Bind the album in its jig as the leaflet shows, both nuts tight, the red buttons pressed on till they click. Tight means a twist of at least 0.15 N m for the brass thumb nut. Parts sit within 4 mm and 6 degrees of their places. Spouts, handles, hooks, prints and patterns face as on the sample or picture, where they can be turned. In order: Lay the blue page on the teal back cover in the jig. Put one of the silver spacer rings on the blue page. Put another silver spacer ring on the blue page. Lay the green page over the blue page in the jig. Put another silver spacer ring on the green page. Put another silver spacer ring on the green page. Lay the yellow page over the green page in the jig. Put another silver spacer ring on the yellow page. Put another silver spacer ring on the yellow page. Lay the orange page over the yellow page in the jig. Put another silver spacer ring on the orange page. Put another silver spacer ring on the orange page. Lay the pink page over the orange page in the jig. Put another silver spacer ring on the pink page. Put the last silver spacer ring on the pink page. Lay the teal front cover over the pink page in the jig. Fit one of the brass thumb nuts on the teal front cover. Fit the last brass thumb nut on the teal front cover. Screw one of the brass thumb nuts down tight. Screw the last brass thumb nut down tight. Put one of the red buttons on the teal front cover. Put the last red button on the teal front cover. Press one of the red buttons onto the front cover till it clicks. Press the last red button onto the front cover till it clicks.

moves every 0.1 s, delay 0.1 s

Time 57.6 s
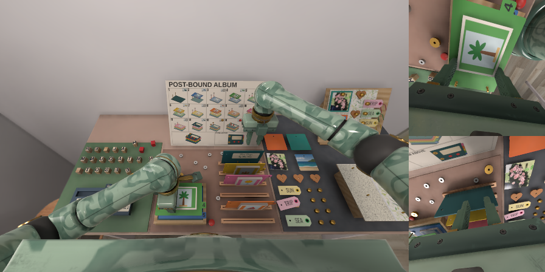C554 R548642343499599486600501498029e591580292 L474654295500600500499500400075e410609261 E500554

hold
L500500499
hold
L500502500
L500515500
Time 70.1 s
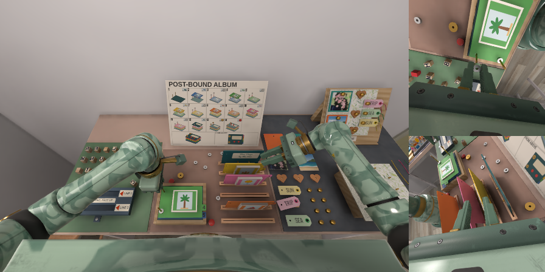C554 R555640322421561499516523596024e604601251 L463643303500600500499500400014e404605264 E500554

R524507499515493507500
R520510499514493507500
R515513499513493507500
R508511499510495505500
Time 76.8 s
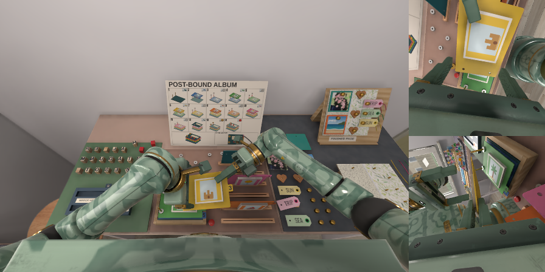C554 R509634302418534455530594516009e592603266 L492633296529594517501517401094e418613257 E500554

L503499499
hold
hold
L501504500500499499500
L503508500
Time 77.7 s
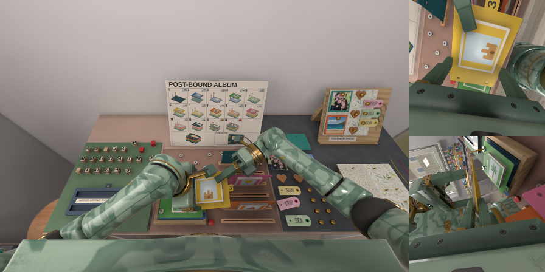C554 R509634302418534455530594516009e592603266 L495639296531594517504516401094e419614254 E500554

L501504500
L500501500500499500500
hold
hold
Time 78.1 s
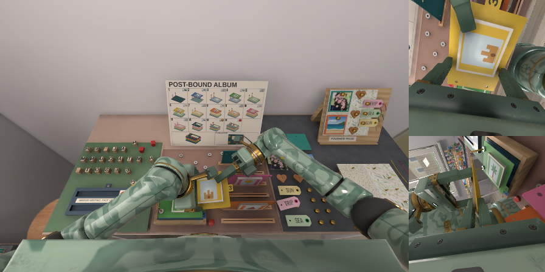C554 R509634302418534455530594516009e592603266 L495640296531594517505516401094e419614254 E500554

hold
L500499500500500500466
hold
L500500500
hold
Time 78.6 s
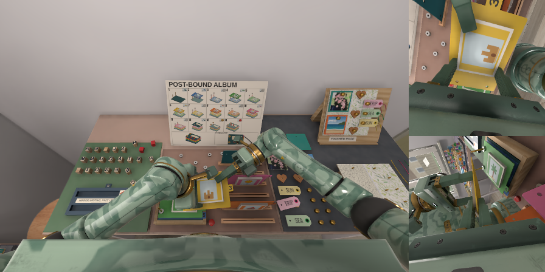C554 R509634302418534455530594516009e592603266 L495640296531594517505516401075e419614254 E500554

hold
hold
R500499500500500500517
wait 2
R500500499
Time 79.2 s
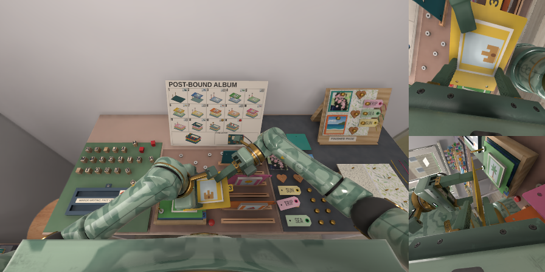C554 R509634302418534455530594516026e592603266 L495640296531594517505516401075e419614254 E500554

R505498502
R514494508
R524490514
R531487518
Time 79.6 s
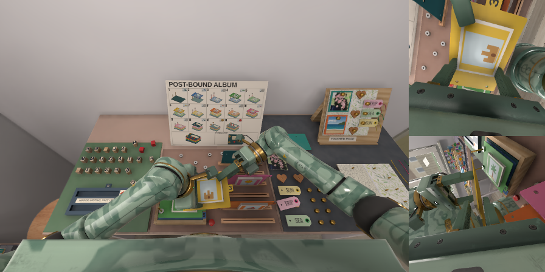C554 R512633303418534455530594516026e594601267 L496640296531594517505516401075e419614254 E500554

R528488516 L497501499499500501500
R517493510 L490503498497501505500
R507497504 L482505498495501509500
R502498501 L475508498493502513500
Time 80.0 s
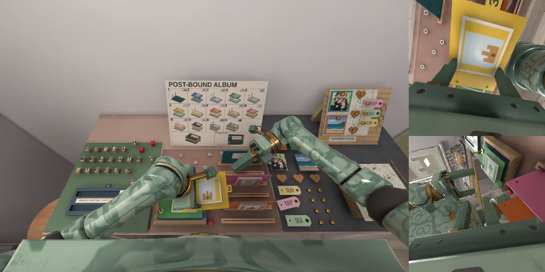C554 R523629309418534455530594516026e598597270 L494641296528595515504514401075e418614254 E500554

L472509497492502516500
L473509497492502515500
L478507498494501512500e494494515
L486504499496500508500e493493516
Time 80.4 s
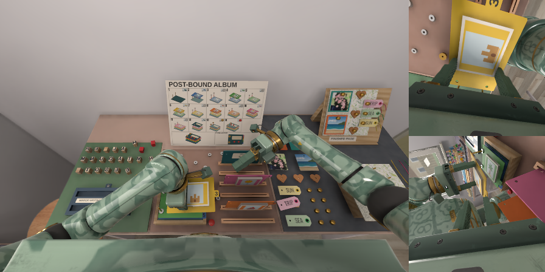C554 R524628310418534455530594516026e599596270 L481645295506600503499503400075e417611260 E500554

L493501499498500504500e495495511
hold
hold
hold
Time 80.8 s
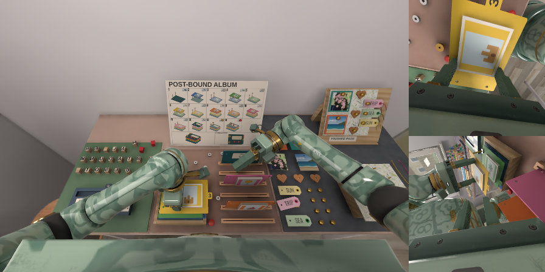C554 R524628310418534455530594516026e599596270 L479646294500600500499500400075e416610263 E500554

R499501504502501498500 L497500500
R499502509503502495500 L493501500
R498503516505502490500 L489502499
R496505522507503487503 L488502498
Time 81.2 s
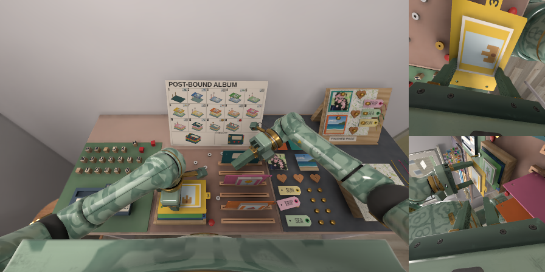C554 R524629312419540457535592518026e599596271 L477646295500600500499500400075e414610263 E500554

R496506526508505485500 L492503499
R497507528509505484500 L497503500
R498506528509505484500 L500503500
R498505528509505484500 L500504500
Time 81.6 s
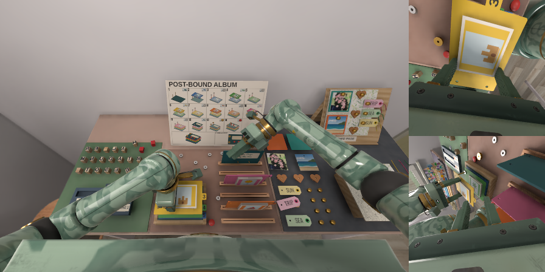C554 R522632324428562468556579526029e597593277 L474648294500600500499500400075e411609261 E500554

R497505528509505483500 L500508499
R498505528509505483500 L500511499
R498505528509505484500e484494515 L500511499
R499505528509504484500 L500509500
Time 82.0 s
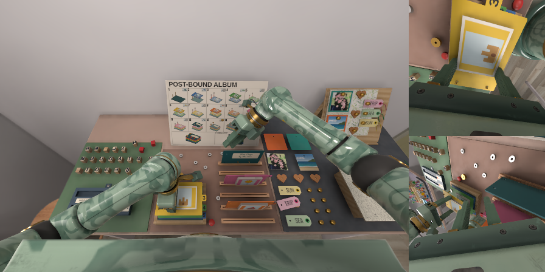C554 R522634336445581481576558529029e592589285 L474652294500600500499500400075e412610259 E500554

R499506527509504484500
R499509524510505484500 L500503500
R498513519510505484500
R498517513509505484500
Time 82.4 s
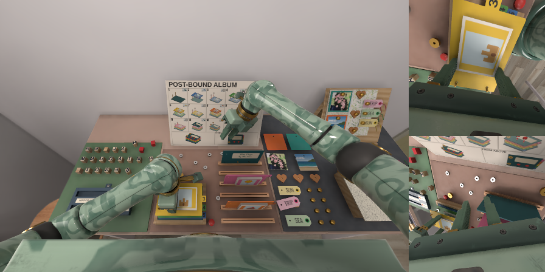C554 R521639349468595498590531530029e583586292 L474653294499600500499500400075e412610259 E500554

R500522507509505484500
R500525502509504484500
R499523500507504487500
R500518500506503490500
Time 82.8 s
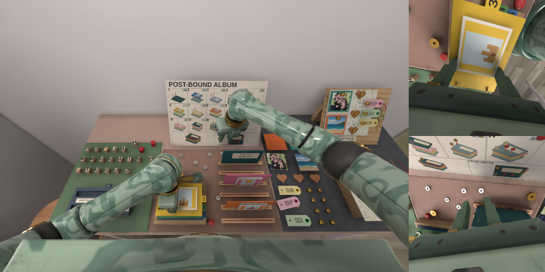C554 R521648351489599509596509526029e578587293 L474653294499600500499500400075e412611259 E500554

R500510499503501494500
R500504499501501497500
hold
hold
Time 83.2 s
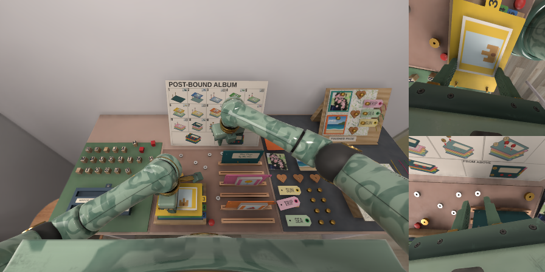C554 R521652350497599513597500523029e574589293 L474653294499600500499500400075e412611259 E500554

hold
R500505500 L500499500
R500511500 L499497500
R499521500 L499496500
R499529500
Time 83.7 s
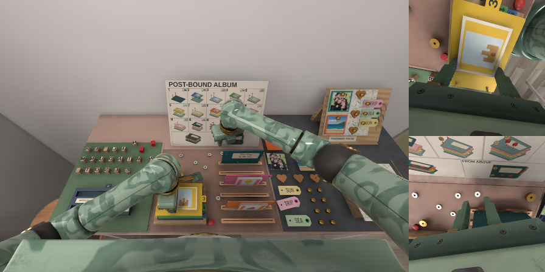C554 R521655350497599513597500524029e573590292 L474653294500600500499500400075e412610258 E500554

R499534499
R500533499
R500528499 L500502500500501500500
R500520500 L500505500
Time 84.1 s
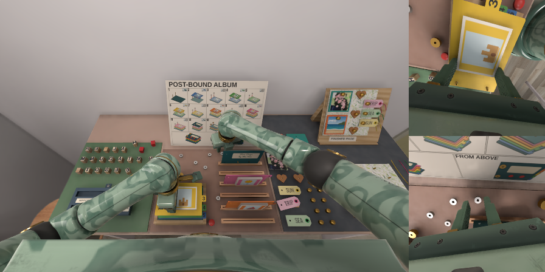C554 R521668350497599513597500524029e568593290 L474652294500600500499500400075e412610259 E500554

R500511500
R500505499
hold
R500500500
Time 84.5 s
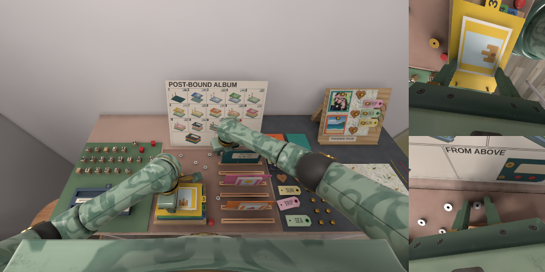C554 R521674350497599513597500524029e565594290 L474653295499600500498500400075e412610259 E500554

R500499500500500500471
R500499500
hold
hold
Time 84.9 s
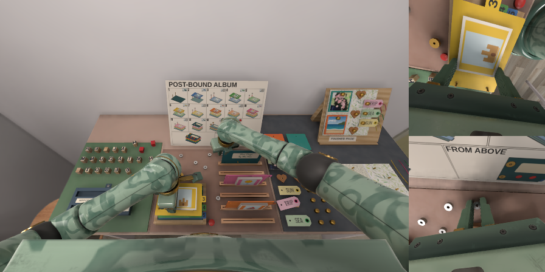C554 R521674350497599513597500524014e565594290 L474653295499600500498500400075e412610259 E500554

R500500500
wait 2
L500499500
L500497499
L500496499
L500497500
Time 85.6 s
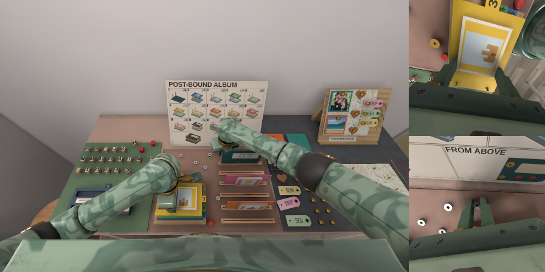C554 R521674350497599513597500524014e565594290 L474653294500600500498500400075e412610259 E500554

hold
L500500500
L500503500e503502496
L500505499
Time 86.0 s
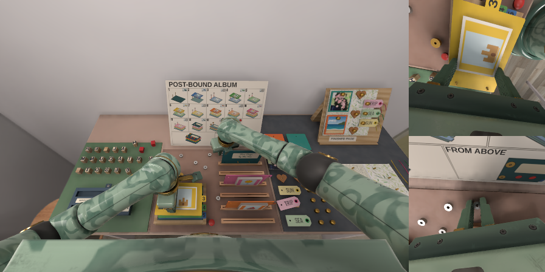C554 R521674350497599513597500524014e565594290 L474652295500600500498500400075e412610258 E500554

L500504499
hold
hold
L501499499
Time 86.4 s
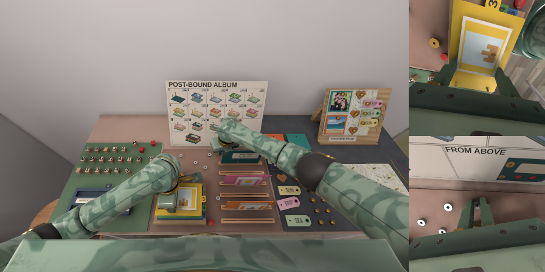C554 R521674351497599513597500524014e565594290 L474653295499600500499500400075e412611258 E500554

L501497499
L500496500
L500497500
L500498500
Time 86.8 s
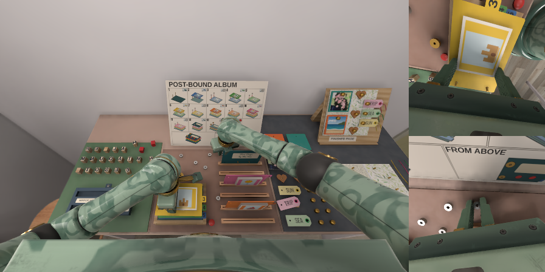C554 R521674351497599513597500524014e565594290 L474653294500600500498500400075e412611258 E500554

L500500500
L500503500
L500506499
L500504499
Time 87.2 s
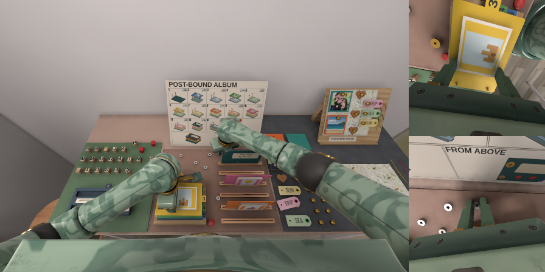C554 R521674350497599513597500524014e565594290 L474653295500600500498500400075e412611258 E500554

hold
hold
hold
L500510500
L500519500
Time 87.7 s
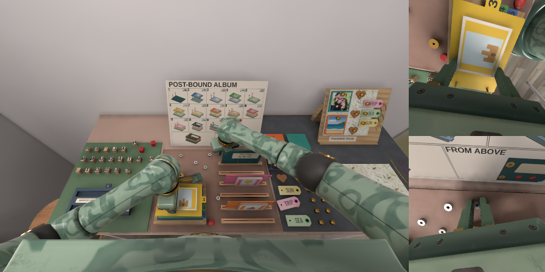C554 R521674350497599513597500524014e565594290 L474654294500600500498500400075e412611257 E500554

L500515500
L500507500500500500513
hold
hold
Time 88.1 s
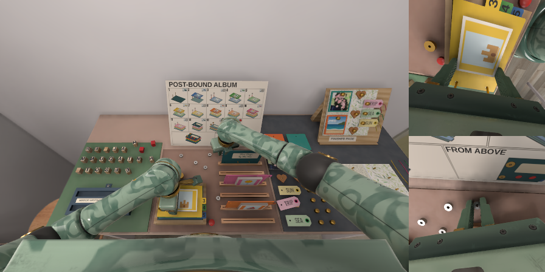C554 R521674351497599513597500524014e565594290 L474660295500600500498500400088e412611256 E500554

hold
hold
hold
R500494500 L500492500
R500486500500499500500 L500484501
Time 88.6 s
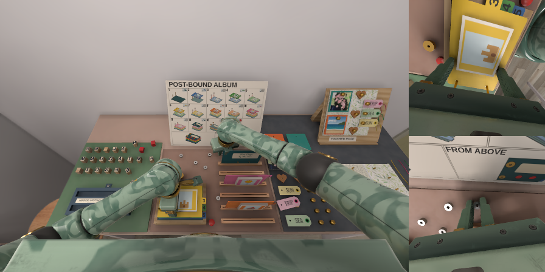C554 R521674350497599513597500524014e565594290 L474660295500600500498500400088e412611256 E500554

R500472500500498500500 L500477506
R500460499500496500500 L500476514500499500460
R499453498500494500500 L500484525500500500460
R496453496500493500500e517486509 L500496534500500500460e511497519
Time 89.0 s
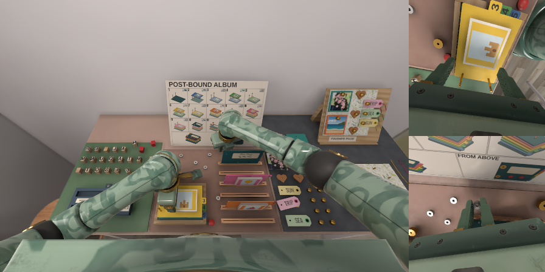C554 R521660350496599514596500528014e573591291 L474651299500600500499500400067e413609263 E500554

R489461489499493500500 L499508543500500500476
R482470480499493500500 L499516548500500500500
R474482471500492500500 L499520551
R468492464500492500500 L499520551
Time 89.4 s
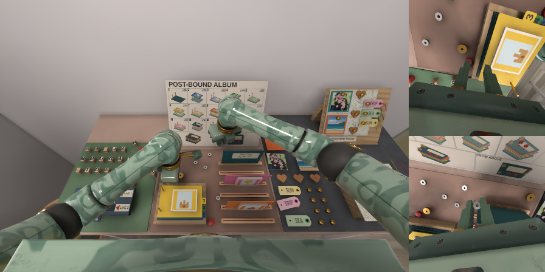C554 R516646345495599513593500537014e576588293 L474654315500600499499499400028e418608269 E500554

R464497460499493500500 L499519551
R463498459499493500500 L499519550
R463499459500492500500 L499517544
R463499459500492500500 L499513535
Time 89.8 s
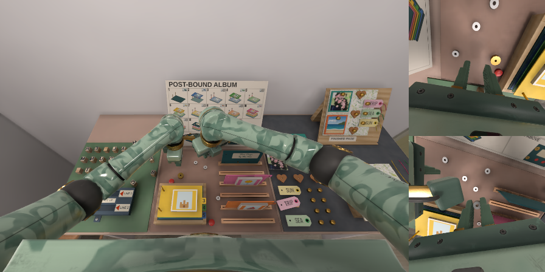C554 R499644327493599513588500548014e568592291 L474663340500600499499499400028e431601284 E500554

R463499458499493500500 L499507521
R463499458499493500500 L499503509
R463499458500493500500
R463499458500493500500
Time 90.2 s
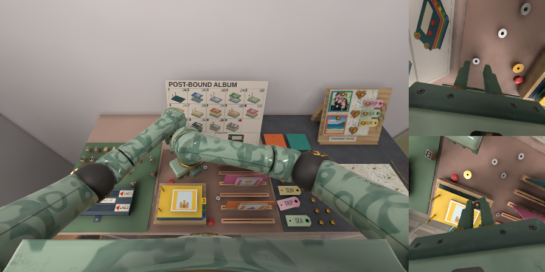C554 R485644312492599511582500557014e559594290 L474666347500600499499499400028e434598288 E500554

R463499459500492501500
R465499460500492501500 L500500500
R469499465500494500500
R476499473500496500500
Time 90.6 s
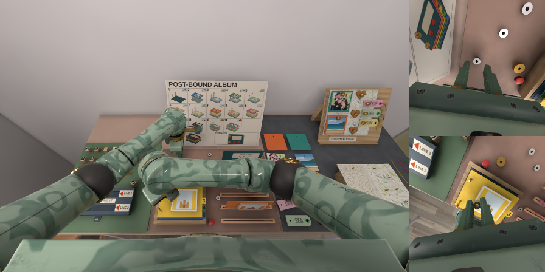C554 R468644294491599511575500566014e545596286 L474666347500600500499500400028e434598288 E500554

R486499483500497501500
R494500493
hold
R500499500
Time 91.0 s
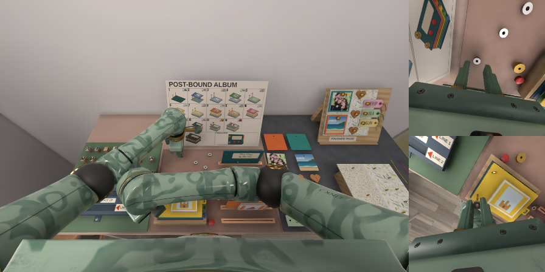C554 R461644287490599511572500569014e538596284 L474666348500600500499500400028e434598288 E500554

hold
hold
R500503500 L500504500
R500507500 L501510500
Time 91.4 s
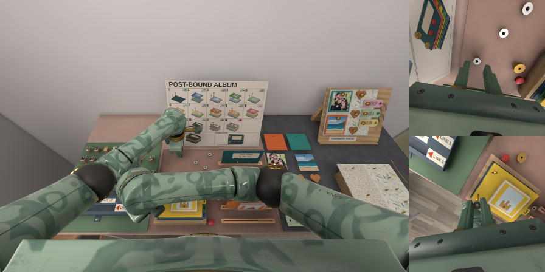C554 R461643287490599511572500569014e538596284 L474666348500600500499500400028e434598288 E500554

R500510499 L501515499
R500512499 L500517499
R500511500 L500512499
R500508500 L500506500
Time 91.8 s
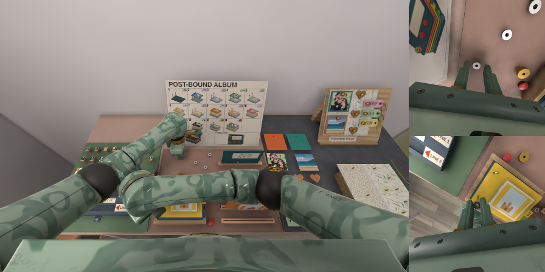C554 R461648287490599511572500569014e538598283 L475673347500600500499500400028e437598288 E500554

R501504500
hold
hold
L500500500500500500472
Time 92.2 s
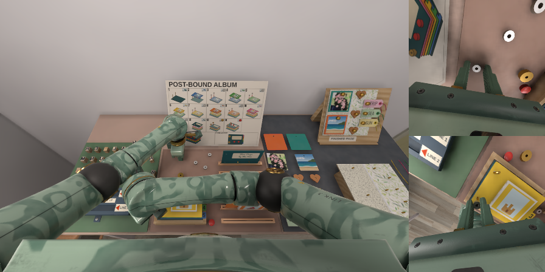C554 R461650287490599511572500569014e539598282 L475674347500600500498500400028e438598288 E500554

hold
R500500499
hold
hold
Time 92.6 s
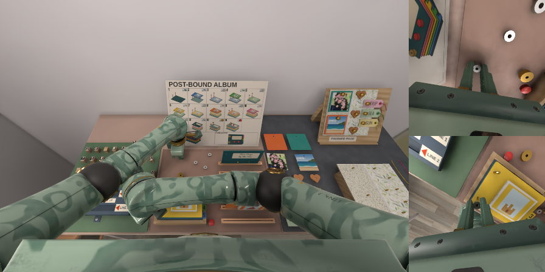C554 R461650287490599511572500569014e539598282 L475674347500600500498500400015e438598288 E500554

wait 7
R500517500
R500532500
R500526499
R500511499500500501511
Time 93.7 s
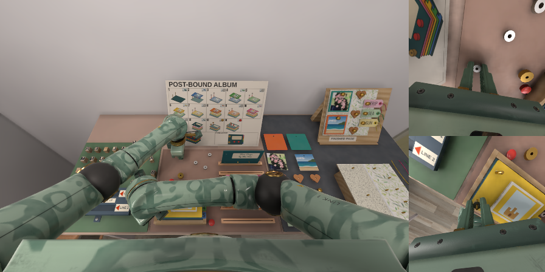C554 R461657287490599510572500569014e538600280 L475674347500600500498500400015e438598288 E500554

R500503500
R500501500500500500500
hold
hold
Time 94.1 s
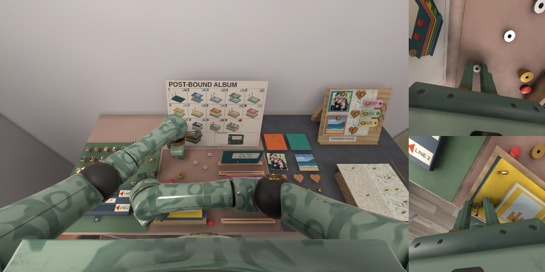C554 R461660287490599511572500569025e539600279 L475674347500600500498500400015e438598288 E500554

hold
R500492499
R500483499
R500476500
R501474500
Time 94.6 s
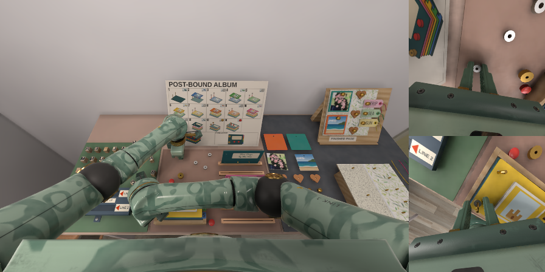C554 R461655286490599510572500569025e539599280 L475674347500600500498500400015e438598288 E500554

R500481500
R500491500
R500492500499499502500
R502488502496498504500
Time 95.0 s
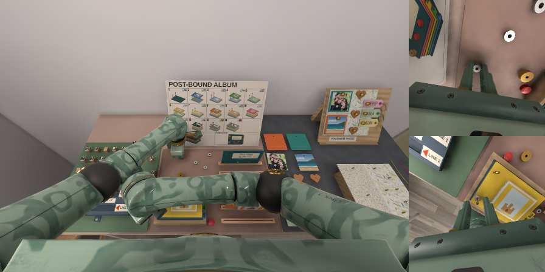C554 R461649287490599511572500569025e539598282 L475674347500600500498500400015e438598288 E500554

R505481506493496507500
R509475511490494511500
R515478518488493512500
R520484524487493512500
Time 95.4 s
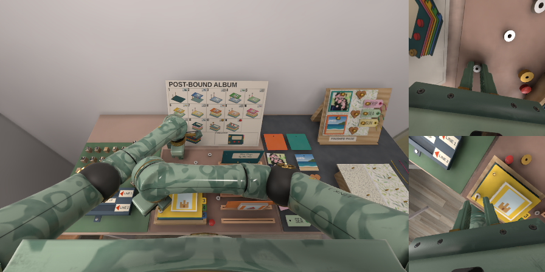C554 R463641289479598500567515572025e547597285 L475674347500600500498500400015e438598288 E500554

R524489529487494513500
R526491532488494513500 L500499499
R527492532488493513500 L500495498
R527492532488493513500 L499489496
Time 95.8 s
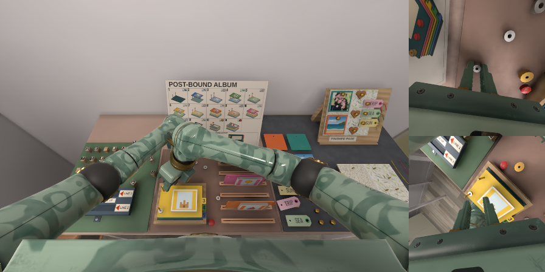C554 R475635303459588477553543573025e565596288 L475674347500600500498500400015e437599288 E500554

R527492531488494513500e514496502 L497480487
R527492530489494512500 L495472476
R529493523492494512500 L492469465
R533495517496494511500 L490469458
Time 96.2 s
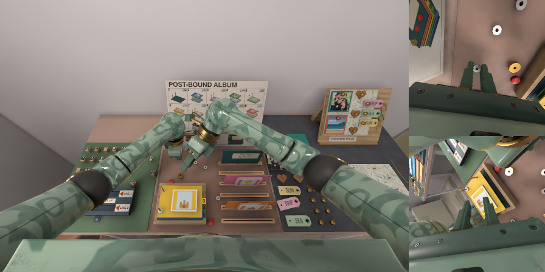C554 R485632315447575461537562569025e569594289 L473666342500600501499501400015e430602283 E500554

R537499507501495510500 L489469455
R539502499505497510500 L490469454
R542505490510498510500 L490470454
R544507483513498509500 L490472456
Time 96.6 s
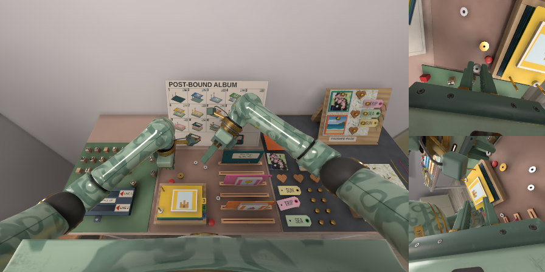C554 R501631319439566457522567571025e580595285 L468652324500600501499501400015e416606272 E500554

R545508478515498508500e543512453 L491480461
R546508477516499508500 L492489467
R546509477516499509500 L494496476
R546509477516499509500 L496500485e494501491
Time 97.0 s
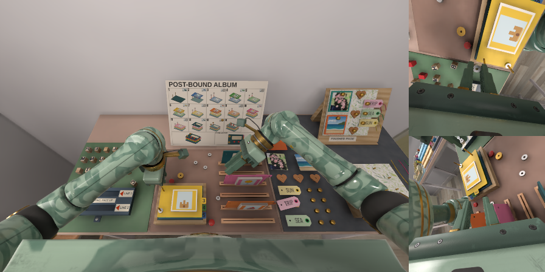C554 R521634310431566471513551585025e599599265 L464644307500600501499501400015e406605266 E500554

R546508477516499509500 L498501493
R546508477516499508500
R546508477516499508500e519489447
R545508477516499509500e512490449
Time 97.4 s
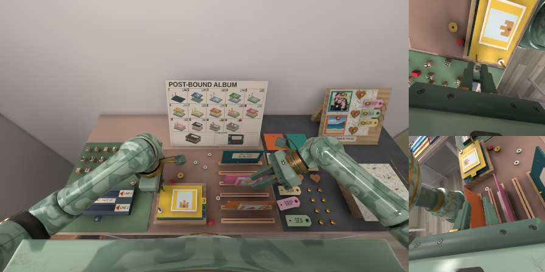C554 R541638300423563486507529595025e612596241 L463644303500600500499500400015e404605264 E500554

R541512478516498509500e505493455
R536515481515498508500
R527516486513499507500
R517514490510500506500 L500500500
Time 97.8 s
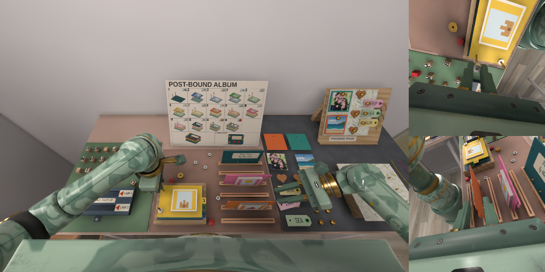C554 R559642290416555499502505600025e615593221 L463643303500600500499500400015e404605264 E500554

R508509494
R502504498501500501500
hold
hold
